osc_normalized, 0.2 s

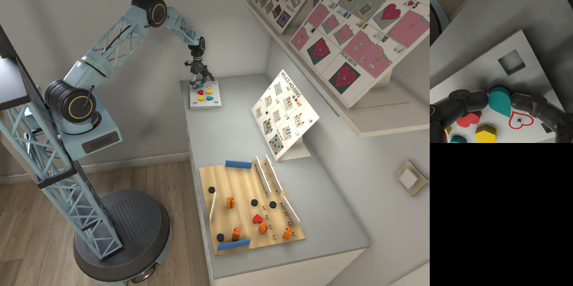R 808 271 30, -3 -12 -99, 92 39 -8, 29, tips 0 -30 158, 30 116 164, 0 22 159, -30 117 163. Camera 50 -967 966, 41 57 -71, 82 -57 1

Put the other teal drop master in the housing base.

[-0.002, -0.003, 0.034, 0.000, 0.000, 0.000, 0.66, 0.000, 0.000, 0.000, 0.000, 0.000, 0.000, 0.000, 0.000, 0.000, 0.000, 0.000, 0.000]
